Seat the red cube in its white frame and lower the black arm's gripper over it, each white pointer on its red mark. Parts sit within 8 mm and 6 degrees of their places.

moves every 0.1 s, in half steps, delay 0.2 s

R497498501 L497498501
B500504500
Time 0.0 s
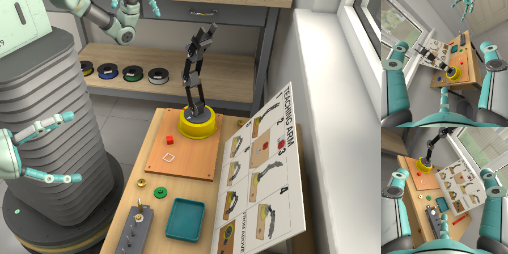C543 R433612364580522556560481422142t500418647i571541647m429541647e319622334 L457591500517518403403520486142t500582647i571459647m429459647e424647556

B500516500
B500531500
B500545500
B500554501
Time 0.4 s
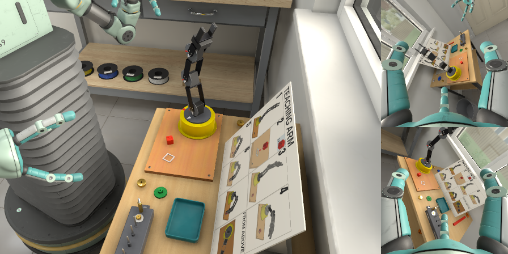C543 R434613365580522556560481422142t500418647i571541647m429541647e320622336 L457591502518518403403521486142t500582647i571459647m429459647e426647559

B500559501
B500558500
B500551500
B500540500
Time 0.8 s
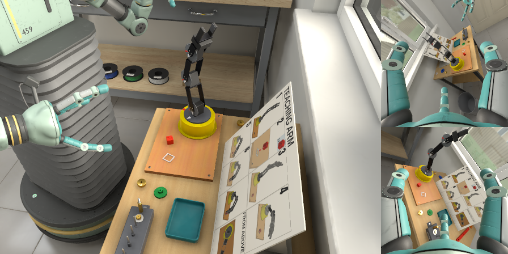C543 R446612388580522556560481422142t500418647i571541647m429541647e331622354 L470592524518518403403520486142t500582647i571459647m429459647e436647577

B500526500
hold
hold
hold
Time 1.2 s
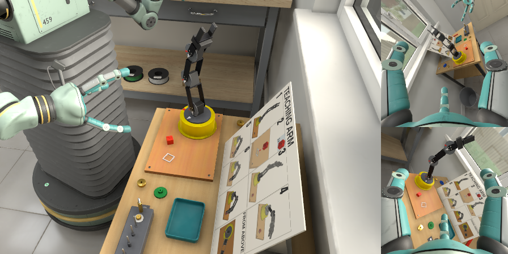C543 R454612401580523556560481422142t500418647i571541647m429541647e339622370 L478592537517518403403520486142t500582647i571459647m429459647e445647592

hold
L503500508
hold
hold
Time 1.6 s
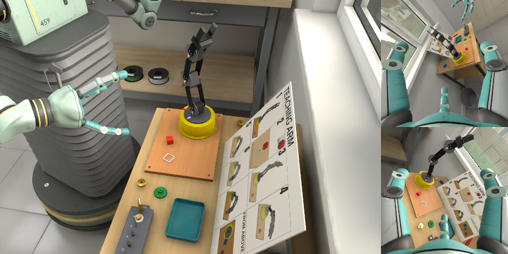C543 R453612399580522556560481422142t500418647i571541647m429541647e339622370 L477591536518518403403521486142t500582647i571459647m429459647e445647592

hold
hold
R502508505495502504500t500505500i496498500m504498500
R508522515488502510500t500512500i490494500m510494500
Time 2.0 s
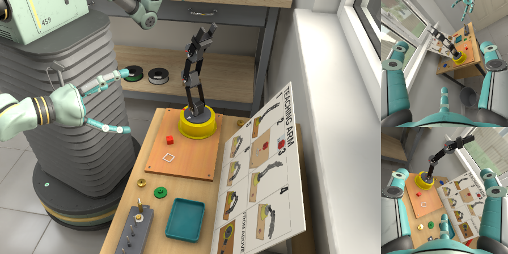C543 R453612399580522556560481422142t500418647i571541647m429541647e340622370 L477591536518518403403520486142t500582647i571459647m429459647e445647592

R522548532476504519500i490494500m510494500
R531572545467506528500t500509499i491495499m509495499
R540594557458508537500t500506500i491495500m509495500e576498492
R544604563453510543500t500505500i490494500m510494500e603508502
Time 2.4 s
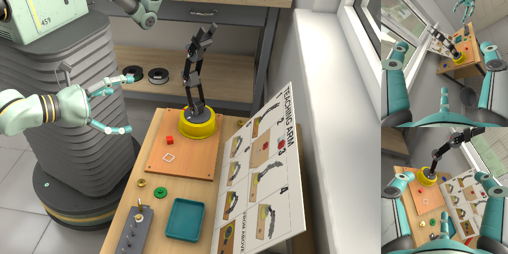C543 R455618403579533552560479423124t500430647i561535647m439535647e341621369 L477591536518518403403520486142t500582647i571459647m429459647e445647592

R549610566449510546500t500506500i490494500m510494500e629516513
R551608563449510546500t500507500i490494500m510494500e643518525
R554608557456508540500t500508500i490494500m510494500e640522534
R553602550465506533500t500508500i490494500m510494500e625528545
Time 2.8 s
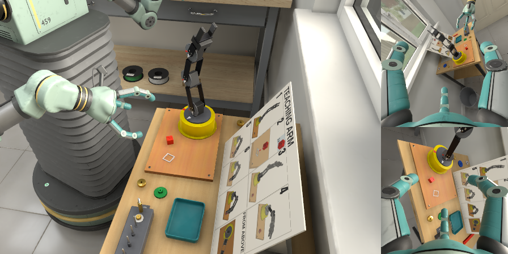C543 R464640414567567532563472427099t500438647i548528647m452528647e363622370 L477591536518518403403520486142t500582647i571459647m429459647e445647592

R550590537478504520500t500508500i490494500m510494500
R545574526t500508500i490494500m510494500
R533554515t500509500i495498500m505498500
R520536508t500511500i496498500m504498500
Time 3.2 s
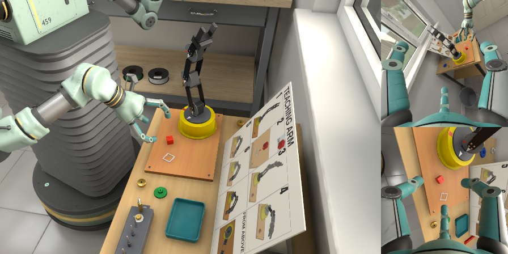C543 R473657421556580519565470430074t500448647i536521647m464521647e380628378 L477591536518518403403520486142t500582647i571459647m429459647e445647592

R510516503500500500500t500512500
Rt500502500i494496499m506496499
Rt500508498i485491496m515491496
Rt500503499i497498499m503498499
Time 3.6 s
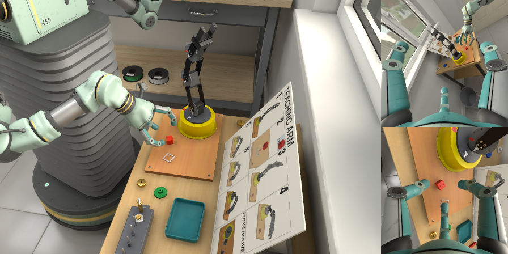C543 R476662422556581519565471430060t500460647i532519647m468519647e382631381 L477591536518518403403520486142t500582647i571459647m429459647e445647592

Rt500503500i504502501m496502501
Ri508505502m492505502
hold
R497496501
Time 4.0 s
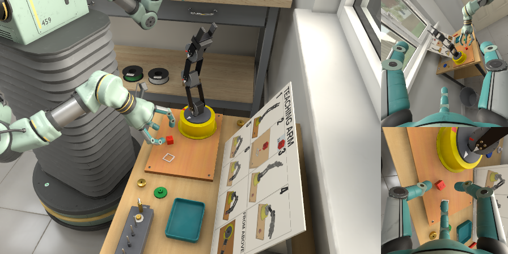C543 R476662422556581519565471430053t500463646i529516646m471516646e382631381 L477591536518518403403520486142t500582647i571459647m429459647e445647592

R496494500
hold
hold
hold
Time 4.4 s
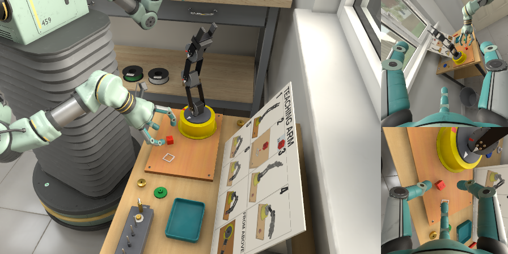C543 R476662423556581519565471430058t500463646i532518647m468518647e382631381 L477591536518518403403520486142t500582647i571459647m429459647e445647592

R505508503500502500500t500504500i496498500m504498500
R513520505500504500500i496497500m504497500
R522534509500506500500t500505500i496497500m504497500
R527540509500508500500t500504500i496497500m504497500
R525536508t500504500i496498500m504498500
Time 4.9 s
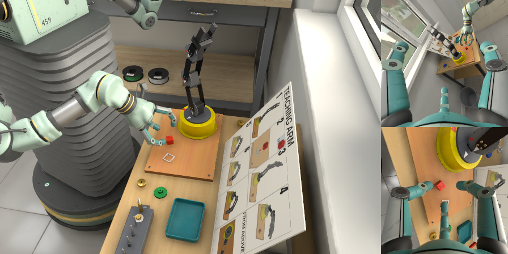C543 R477663423556581518565471430052t500466646i529517647m471517647e383631381 L477591536518518403403520486142t500582647i571459647m429459647e445647592

R518526505500506500500t500501500
R510514503t500504499i495497498m505497498
R504506502t500507500i494497500m506497500
Rt500511500i491495500m509495500
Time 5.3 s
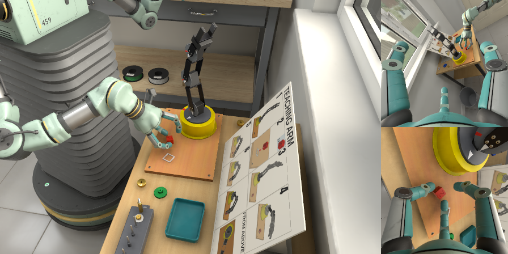C543 R482670424556581516562471427042t500470646i525514647m475514647e386635386 L477591536518518403403520486142t500582647i571459647m429459647e445647592

Rt500510501
Rt500502499i496498498m504498498
R498498499t500500501i498499500m500499500
Rt500503499i498499499m503498499
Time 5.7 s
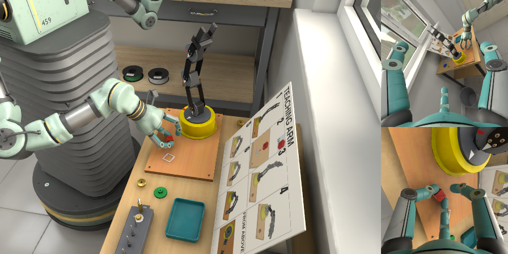C543 R482671424557581515562471427023t500481647i517510646m483510647e386636386 L477591536518518403403520486142t500582647i571459647m429459647e445647592

Rt500505499i496498499m505497499
hold
Rm504496498
hold
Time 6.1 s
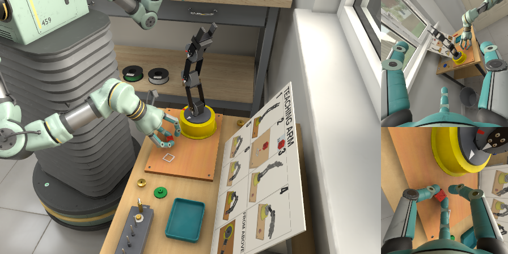C543 R482671424557581515562471427019t500481647i514508645m485510646e386636387 L477591536518518403403520486142t500582647i571459647m429459647e445647592

R497496501t500504499
R496484498
R493470492500504500500
R488458480500522500500
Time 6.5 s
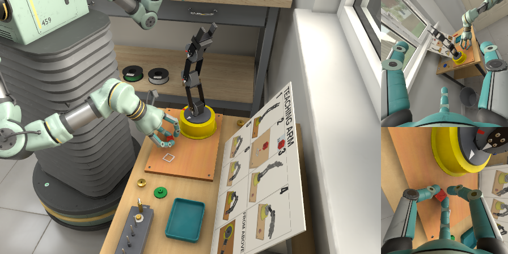C543 R482671424557581515562471427018t500481647i512507645m485510646e386636387 L477591536518518403403520486142t500582647i571459647m429459647e445647592

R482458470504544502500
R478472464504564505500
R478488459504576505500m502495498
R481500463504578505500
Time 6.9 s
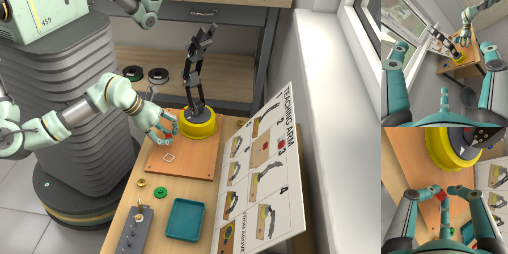C543 R480665421558581507550472418018t500482647i512507644m485510646e386634385 L477591536518518403403520486142t500582647i571459647m429459647e445647592

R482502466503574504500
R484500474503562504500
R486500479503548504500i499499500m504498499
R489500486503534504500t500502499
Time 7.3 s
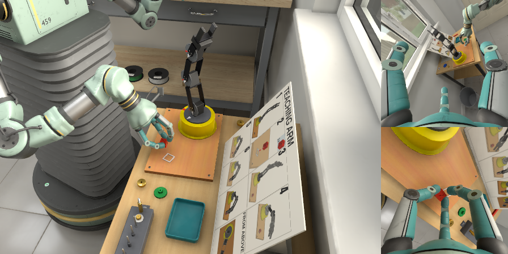C543 R478665414554583487515475404016t500483646i512507644m485508645e388636388 L477591536518518403403520486142t500582647i571459647m429459647e445647592

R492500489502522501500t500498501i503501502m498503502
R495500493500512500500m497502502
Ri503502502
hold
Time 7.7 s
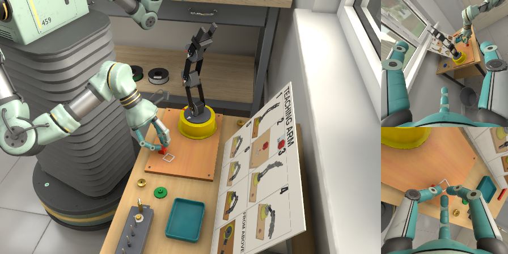C543 R476665411548584475491477403014t500485646i513507645m487507645e391638391 L477591536518518403403520486142t500582647i571459647m429459647e445647592

hold
R493494505498494499500t500496500i504502500m496502500
R486488511496488498500t500487500i511506500m489506500
R476484519493478496500t500481500i517510500m483510500
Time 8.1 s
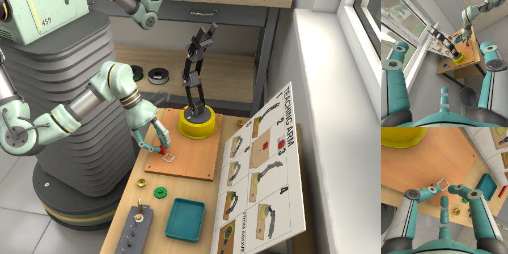C543 R476665411548584474490476403019t500482647i515509647m485509646e391638391 L477591536518518403403520486142t500582647i571459647m429459647e445647592

R472480524491472495500
R475482523493474496500
R481486515495482497500t500497500
R489492508497490496500
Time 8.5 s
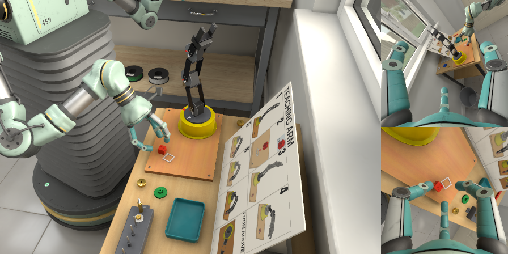C543 R472663414553582478503472404055t500464647i531518647m469518646e387637389 L477591536518518403403520486142t500582647i571459647m429459647e445647592

hold
hold
hold
R505508496t500504500i496498500m503498500
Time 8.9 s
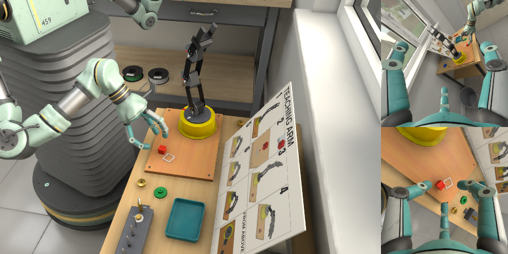C543 R471662416555581479507470405058t500463647i532519647m468518646e386637388 L477591536518518403403520486142t500582647i571459647m429459647e445647592

R511518492500498500500t500505500i495497500m504498500
R521532490t500505500m504498500
R524538488t500505500i495497500m504498500
R523536490500498500500t500504500m504498500
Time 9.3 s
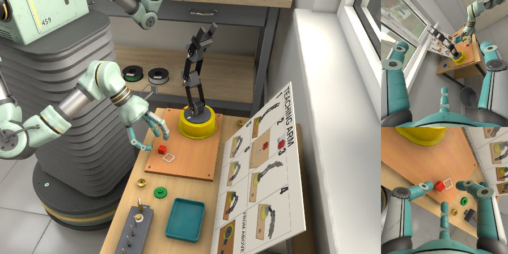C543 R472664415555581479508470405051t500467647i529517647m471517646e385638388 L477591536518518403403520486142t500582647i571459647m429459647e445647592

R516528490t500507500i494496500m507496500
R509516496500498500500t500512500i489494500m510494500
R504508497t500511500m510494500
Rt500503499i496498498m503498499
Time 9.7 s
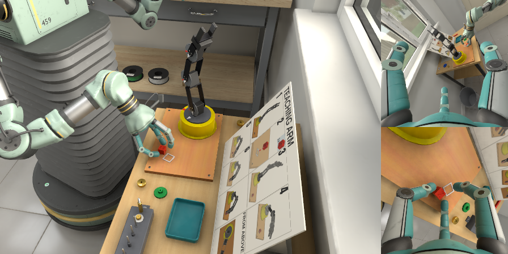C543 R476671413555581480509470405034t500476647i522512647m478513646e385639390 L477591536518518403403520486142t500582647i571459647m429459647e445647592

Rt500504498i494496497m505497498
Rt500505498i495497498m505497498
Rt500505499
hold
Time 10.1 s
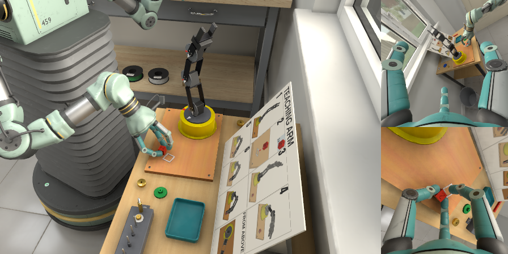C543 R477671413555581480509470405021t500481646i515509645m483510646e386640390 L477591536518518403403520486142t500582647i571459647m429459647e445647592

Rm503495498
hold
hold
R498486499
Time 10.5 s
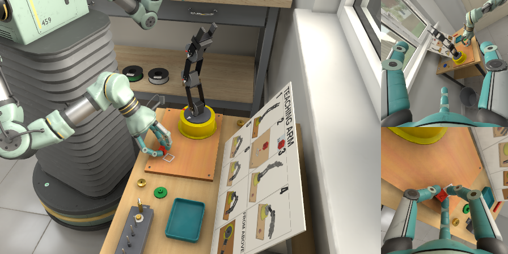C543 R477671413555581480509470405017t500482646i511507645m484511646e386640390 L477591536518518403403520486142t500582647i571459647m429459647e445647592

R496474498502502501500
R496462495504510502500
R495458493507520504500
R496470491509526505500
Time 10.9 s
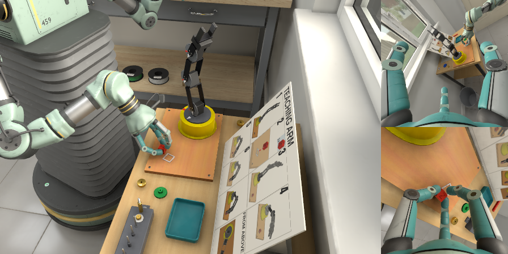C543 R477668413554581480507471405017t500482646i511507645m484510646e387639389 L477591536518518403403520486142t500582647i571459647m429459647e445647592

R496488491509528505500
R497500492507524504500
R497502494504518502500
Re508496502
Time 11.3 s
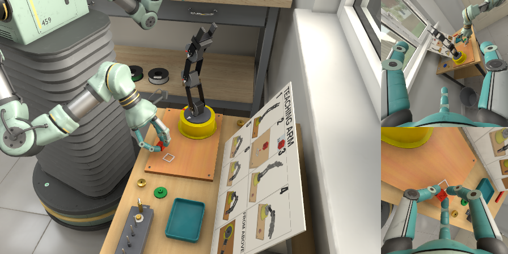C543 R476665411549584476495476403017t500482646i511507645m484510646e390638391 L477591536518518403403520486142t500582647i571459647m429459647e445647592

R496498498
hold
hold
hold
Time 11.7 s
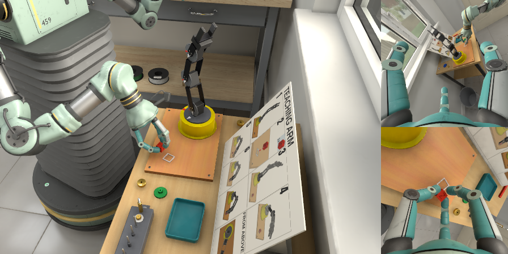C543 R476665411547584474489476403017t500482646i511507645m484510646e391638391 L477591536518518403403520486142t500582647i571459647m429459647e445647592

R505500496504502502500
R511502492509502505500
R522508484515504506500
R526512480519506507500
R524516481517506507500
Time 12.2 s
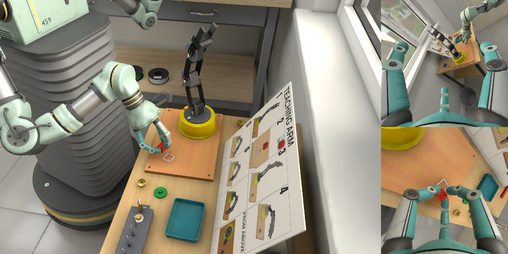C543 R478666410545586477489480403017t500482646i511507645m484510646e392637391 L477591536518518403403520486142t500582647i571459647m429459647e445647592

R516516486513504505500
R509514491
R503512495
R500508496
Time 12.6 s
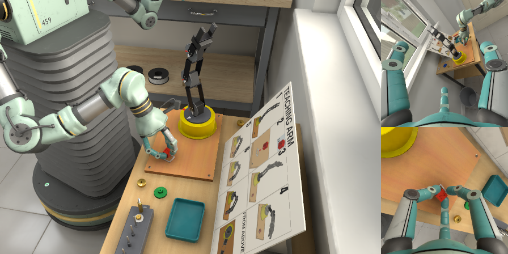C543 R481669407541589483486488402017t500482646i511507645m484510646e394636392 L477591536518518403403520486142t500582647i571459647m429459647e445647592

R500504496
R500502491
R501500489496500498500
R501502489490500497500
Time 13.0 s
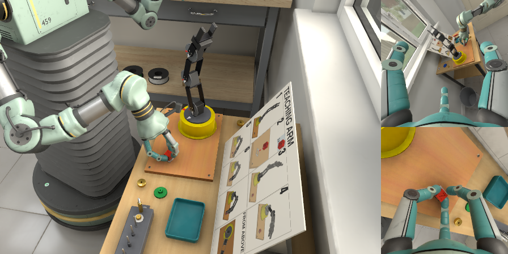C543 R482671407541590484487488402017t500483646i511507645m484510646e394636392 L477591536518518403403520486142t500582647i571459647m429459647e445647592

R499502497482500495500
R496502503476500494500
R495504506474500493500
R495502506
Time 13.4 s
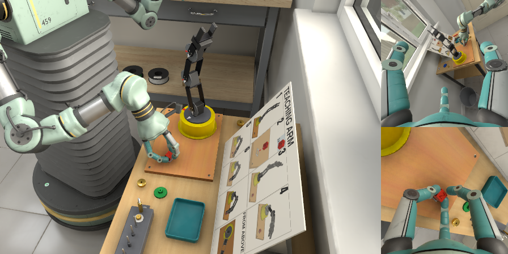C543 R483671406544587477486481403017t500482646i511507645m484510645e394637393 L477591536518518403403520486142t500582647i571459647m429459647e445647592

R495502506489502499500t500503499m501497499
R495500504t500501500m500499500
R495496504t500499500i501500500m499500500
R492482507t500497500i502501500m498501500
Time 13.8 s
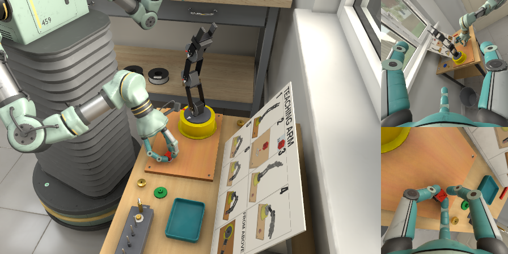C543 R482672406545584469485473405018t500482646i511507645m484510646e394639395 L477591536518518403403520486142t500582647i571459647m429459647e445647592

R486466511t500496500i504502500m497501500
R476446517t500496500i504503500m496502500e503506508
R470432518t500489500i513508501m489506500e505520525
R473440517t500485500i516510502m487507501e506526532
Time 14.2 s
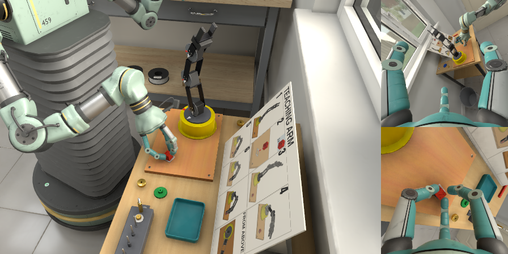C543 R481668408545584469485473405023t500478647i514508644m482511646e394639395 L477591536518518403403520486142t500582647i571459647m429459647e445647592

R480454512i515508502e508520531
R488476505500500500500i509505501e506512519
hold
hold
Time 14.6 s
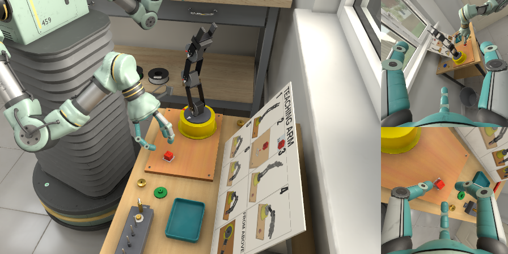C543 R477659410545584469485473405054t500464647i529517646m470518647e395642399 L477591536518518403403520486142t500582647i571459647m429459647e445647592

R497496501
R497496501
hold
hold
hold
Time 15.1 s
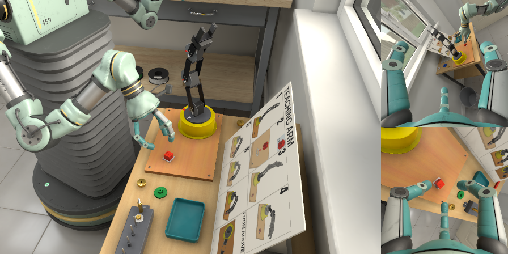C543 R476659411545584469486473405057t500463647i532518647m468518647e395643400 L477591536518518403403520486142t500582647i571459647m429459647e445647592

R497494501495494497500
R497488501488484496500
R497476505477468492500
R499466506465454489500
R501454512451442486500
R502448510441434483500e468462440
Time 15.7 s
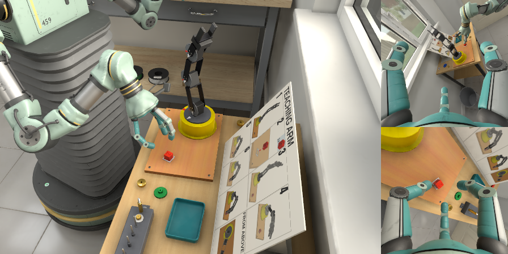C543 R477656411551580468496465406057t500463647i532518647m468518647e393642397 L477591536518518403403520486142t500582647i571459647m429459647e445647592

R502444513432432483500e468454436
R501444512428434483500e469448434
R502444513425438484500
R502444513422442484500
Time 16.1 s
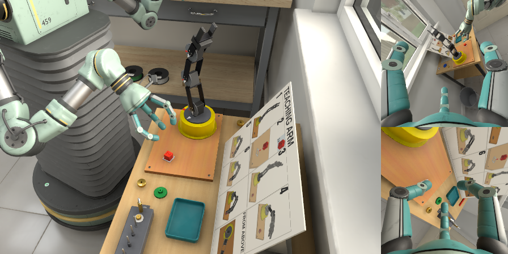C543 R478647413571562466523434429058t500463647i532518647m468518647e388635387 L477591536518518403403520486142t500582647i571459647m429459647e445647592

R503444511417446486500
R503444511414448487500e484438453
R503444511411452485500e489434456
R503442511407456483500e493430458
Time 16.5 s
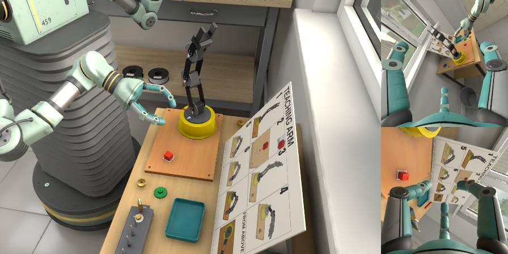C543 R479637415587538470533408478058t500463647i532518647m468518647e385626378 L477591536518518403403520486142t500582647i571459647m429459647e445647592

R503444511405460484500e496432464
R503442511405466484500e498436470
R503444511404470481500e501438476
R504446509403476479500e504440479
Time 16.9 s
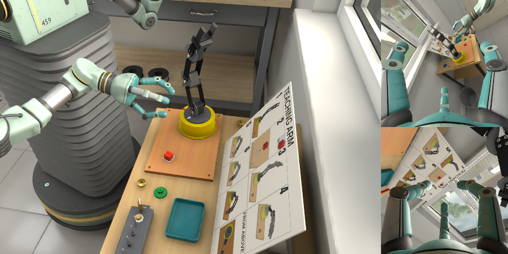C543 R481627417597515479522410538058t500463647i532518647m468518647e384614372 L477591536518518403403520486142t500582647i571459647m429459647e445647592

R506446510402480476500e507440481
R506446510400484475500e510440485
R506446510399488472500e514442489
R504448509399494468500e517446493
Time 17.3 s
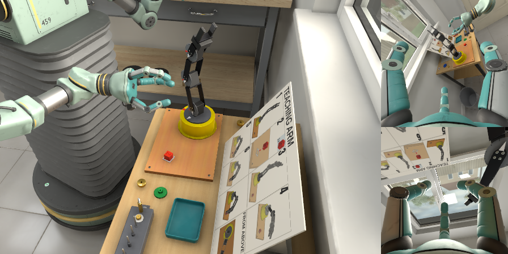C543 R482618419599495490505439579058t500463647i532518647m468518647e384607369 L477591536518518403403520486142t500582647i571459647m429459647e445647592

R504448509403500465500e520452497
R504450509405504462500e524456501
R507448508404508459500e527460505
R507450508406512456500e529460506
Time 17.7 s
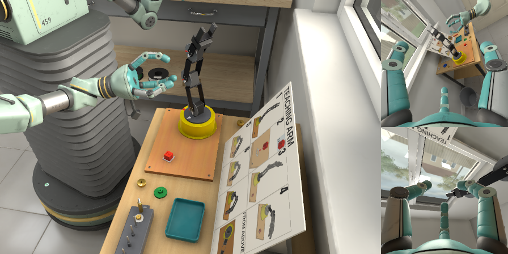C543 R483608422596472505495502600058t500463647i532518647m468518647e388595368 L477591536518518403403520486142t500582647i571459647m429459647e445647592

R508452511413516455500e535464511
R513456514424516456500
R524466524442514465500
R536476530460510477500
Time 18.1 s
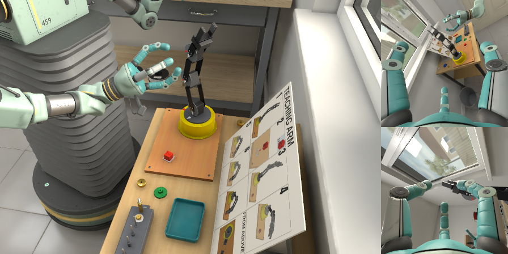C543 R485600424587454519510554583058t500463647i532518647m468518647e393589369 L477591536518518403403520486142t500582647i571459647m429459647e445647592

R535486532480506487500
R528492524
R514496512
hold
